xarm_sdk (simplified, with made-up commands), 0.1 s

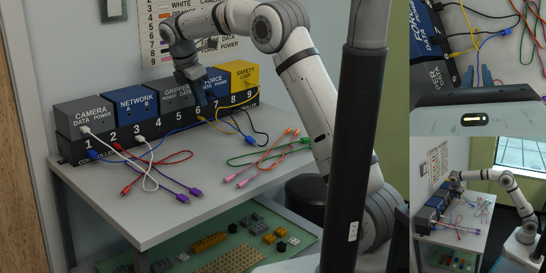R 647 152 123, 6 -31 -95, -98 -20 0, 18. Camera -541 491 574, 87 -26 -42, -29 -96 -2
arm.set_servo_cartesian([646.6, 151.5, 123.2, 180.0, -18.4, -78.3])
arm.set_gripper_position(139)

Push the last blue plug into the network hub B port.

arm.set_servo_cartesian([646.8, 160.0, 96.0, 180.0, -17.6, -81.3])
